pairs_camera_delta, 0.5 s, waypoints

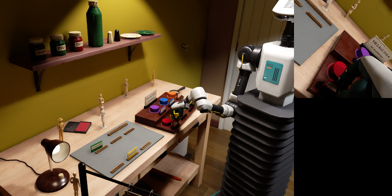R 170 127 1482, -3 86 51, -85 -30 44, 0, tips 14 39 125, 24 53 126, 6 54 125, -10 43 56, -22 41 51. Base. Camera 1684, 2 -91 -42

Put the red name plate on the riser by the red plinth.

position x=-1 y=+4 z=+1 rotation rx=-0.4 ry=+0.3 rz=+0.4 thumb thumb_x=+1 thumb_y=+10 thumb_z=-3 index index_x=-1 index_y=-5 index_z=-2 middle middle_x=+0 middle_y=-5 middle_z=-2 ring ring_x=+0 ring_y=+0 ring_z=+0 little little_x=+1 little_y=-1 little_z=+1 | base forward=+0 left=+0 turn_left=+0.0
